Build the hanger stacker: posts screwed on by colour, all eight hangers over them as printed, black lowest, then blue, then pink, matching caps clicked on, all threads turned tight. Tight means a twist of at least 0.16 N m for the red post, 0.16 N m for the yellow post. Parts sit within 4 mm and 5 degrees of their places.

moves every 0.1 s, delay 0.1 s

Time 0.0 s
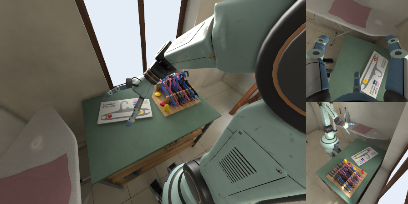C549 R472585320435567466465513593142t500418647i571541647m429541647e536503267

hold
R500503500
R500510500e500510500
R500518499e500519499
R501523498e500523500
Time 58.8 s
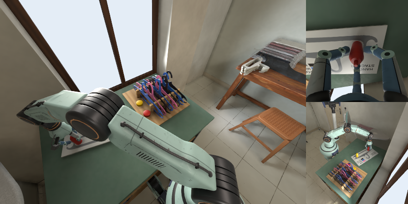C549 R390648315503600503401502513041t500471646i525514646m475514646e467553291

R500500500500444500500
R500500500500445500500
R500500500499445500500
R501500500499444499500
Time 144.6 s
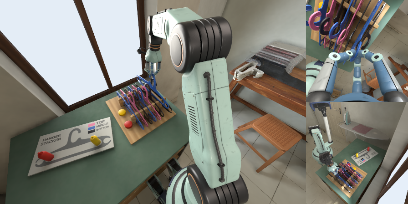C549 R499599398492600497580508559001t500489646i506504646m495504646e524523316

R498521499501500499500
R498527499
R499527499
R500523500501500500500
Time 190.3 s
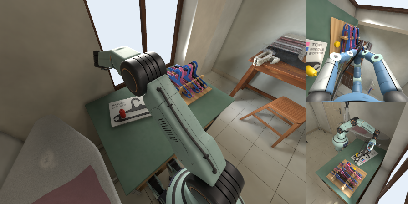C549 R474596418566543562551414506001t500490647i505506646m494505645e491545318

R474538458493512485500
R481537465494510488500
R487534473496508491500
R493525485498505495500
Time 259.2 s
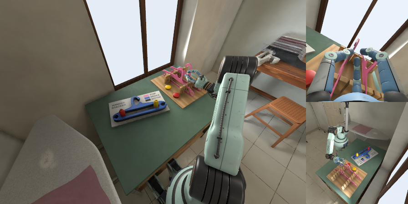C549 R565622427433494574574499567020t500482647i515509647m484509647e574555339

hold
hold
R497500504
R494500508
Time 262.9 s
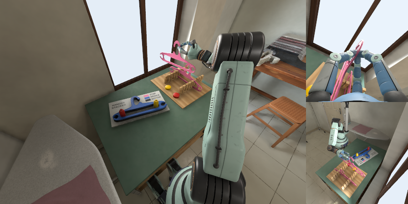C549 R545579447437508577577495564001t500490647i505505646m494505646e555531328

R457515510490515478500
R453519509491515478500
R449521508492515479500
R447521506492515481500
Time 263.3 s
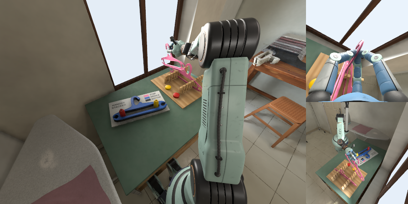C549 R528585452461536585584477548001t500490647i505505646m494505646e540524320

R444521502492515482500
R444521498493515483500
R444521492493515483500
R445523485492515484500
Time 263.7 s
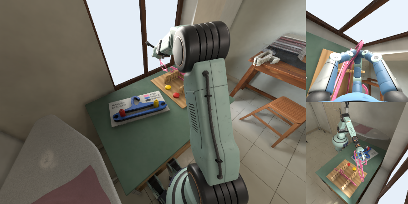C549 R505594453493551586584458533001t500490647i505505646m494505646e525527320

R448520478493516484500
R451518471493516483500
R455514463493516481500i486489489
R460513456492516480500
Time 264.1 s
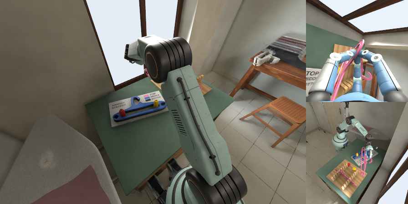C549 R483603443525558577577440520001t500490647i505505646m494505646e507537323

R465512449492516478500
R471511445493516476500
R476512442494516475500
R481515443494516476500
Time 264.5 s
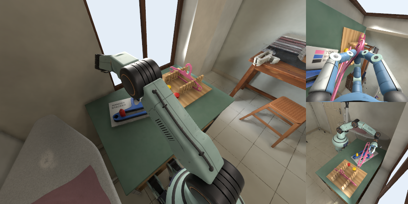C549 R468607421560552562558419512001t500490647i505505646m494505646e488552321

R486519450494514479500
R490521460496511483500
R495520473497508488500
R499516485498505493500
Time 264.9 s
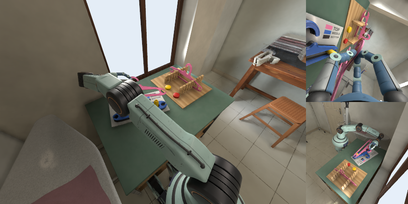C549 R461614398583533545533406509001t500490647i505505646m494505646e475570318

R501509494
R501504499500501499500
hold
R501500501
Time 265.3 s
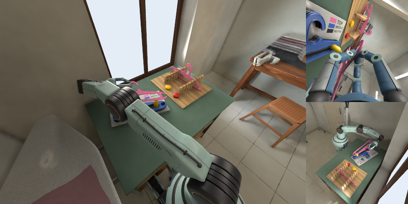C549 R460618394587529540527404509001t500490647i505506646m494505646e473576318

hold
R500502500
R500506500500501500500
R500512499502502500500
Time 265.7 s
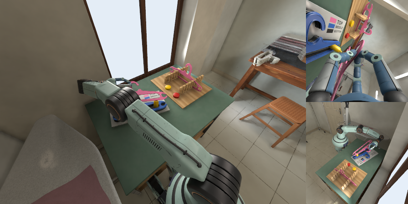C549 R461619394587529540527404509001t500490647i505505646m494505646e473576318

R501518498504503500500
R500524498506503501500
R500528498508502503500
R499528497508500506500
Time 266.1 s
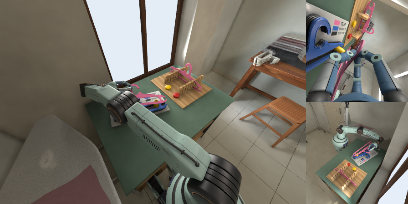C549 R461626393588527538528404503001t500490647i505506646m494505646e472583319

R499527497507498510500
R498525498505496514500
R498523499503494516500t500514492
R498520499502494516500
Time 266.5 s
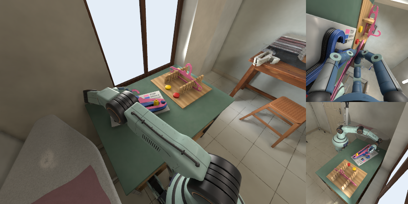C549 R460638393583535544541409494001t500489647i505505646m494505646e472579318

R498517498502495515500m514490490
R499512499501496512500
R499509499500497509500
hold
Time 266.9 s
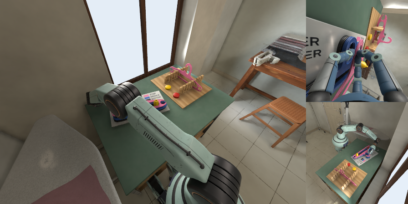C549 R459646392571549551559420495002t500488648i506504646m496506645e474568317

hold
hold
R500500501t500508496i492495495m506494496
Rt500501500i499500500m501500500
Rt500498500i502501500m498501500
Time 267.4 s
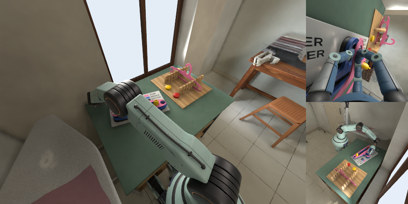C549 R459647392568551552562422496002t500487648i507503646m497506645e475567316

Rt500496500i503503500m496502500
Rt500494498i506504499m492503500
Ri507505500m491502501
Rt500498498i505503500
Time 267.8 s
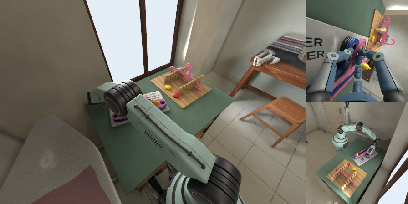C549 R459647392568552552562422496011t500482648i511506646m493508645e475566316

R498500500t500501499m495501501
R496500499m497500501
R493502498t500501500
R491504498i498499500m500499500
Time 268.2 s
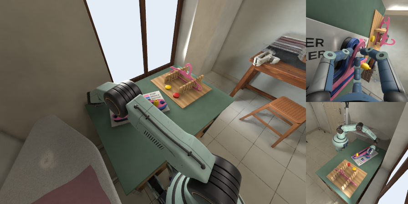C549 R458647392568552552563422496020t500481646i516509646m485509646e475567316

R491504498t500504498i494497497m505496497
R492504497t500508497i490495495m510494495
R496502498t500500501i502501501m499501501
R501500501
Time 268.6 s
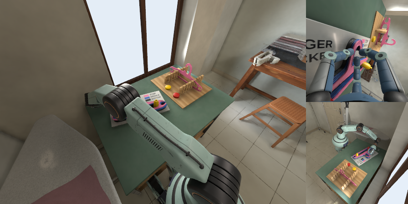C549 R455649391568552552563422496011t500484645i511506644m489506644e473571316

R506499503t500496502
R509500503
R507500503
R505500503m499500500
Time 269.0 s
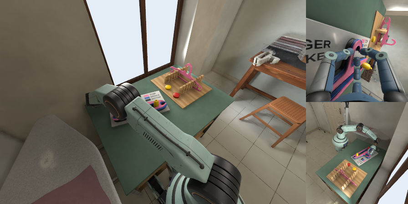C549 R456649392568552552563422496019t500482647i515509647m485509647e474569316

hold
hold
hold
R499498499
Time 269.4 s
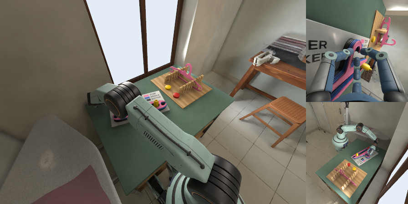C549 R458649393568552552563422496020t500482647i515509647m485509647e474569317

R498494499
R497486500502500500500
R499479503504500499500
R506472510507500498500
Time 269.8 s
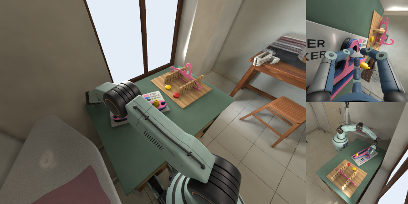C549 R457645393568551553562422494020t500482647i515509647m485509647e474567316

R514467517511500498500
R524466526517499497500
R533467533521498496500
R539471537523497496500
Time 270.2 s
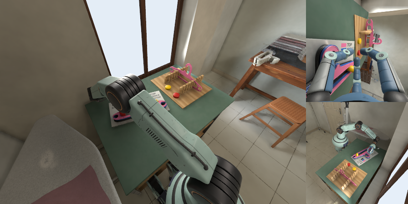C549 R465630402569536563560423479020t500482647i515509647m485509647e478560317

R543474539524496496500
R545479537523494497500
R546479536522492497500
R549480535521491498500
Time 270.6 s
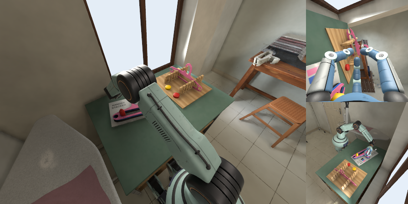C549 R484618419565509576559431458020t500482647i516509647m485509647e487556322

R551481535520489499500
R552481532518487500500
R553481529516486500500
R555482527515485501500
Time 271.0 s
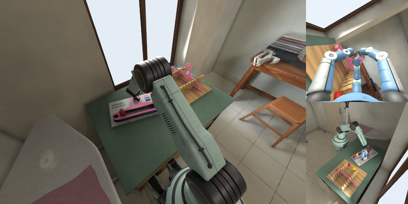C549 R505609434551486585567444451020t500482647i516509647m485509647e499552330

R558483524514483502500
R559486519512481502500
R560488515510479502500
R559491509508478503500
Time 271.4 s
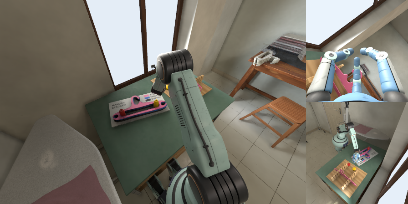C549 R530602444528470591580455461020t500482647i516509647m485509647e518549337

R558494504506476503500
R557497499503475504500
R556501495501475505500
R554506492498474506500
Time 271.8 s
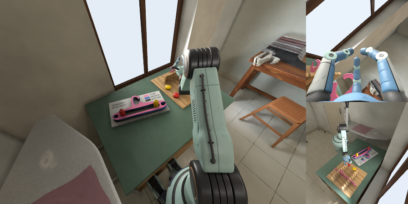C549 R555600445497465593592463489020t500482647i516509647m484509647e541548341

R552510490494472507500
R549518488490471507500
R544525488487471508500
R536532491483472508500
